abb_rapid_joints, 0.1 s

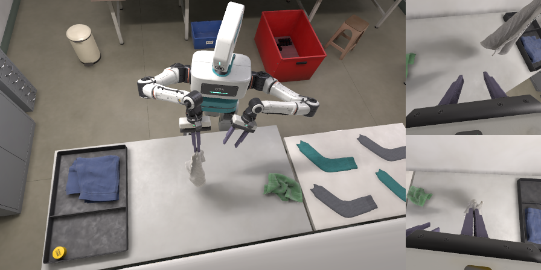R joints 122 25 -81 77 99 -97 49, 542 -97 412, 41 13 -90, 15 -99 -7, 4. L joints 110 48 -83 127 -87 76 -96, 423 84 258, 40 -32 -86, -5 -94 34, 61. Torso joints 322. Base. Camera 987 -107 1429, -45 3 -89, -7 100 7
T_ROB_R: MoveAbsJ [122.4,24.9,-81.4,77.5,99.0,-97.2,48.5], vmax, fine, tool0;
T_ROB_R: g_MoveTo 4.3;
T_ROB_L: MoveAbsJ [109.8,47.7,-82.8,126.7,-87.2,76.2,-95.7], vmax, fine, tool0;
T_ROB_L: g_MoveTo 61.0;
Set_torso [321.6];
Set_base [0.0,0.0,0.0];

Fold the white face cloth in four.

T_ROB_R: MoveAbsJ [121.5,25.6,-81.7,79.5,98.5,-96.2,49.3], vmax, fine, tool0;
T_ROB_R: g_MoveTo 0.0;
T_ROB_L: MoveAbsJ [111.8,45.5,-85.8,129.6,-91.8,75.1,-92.4], vmax, fine, tool0;
T_ROB_L: g_MoveTo 56.0;
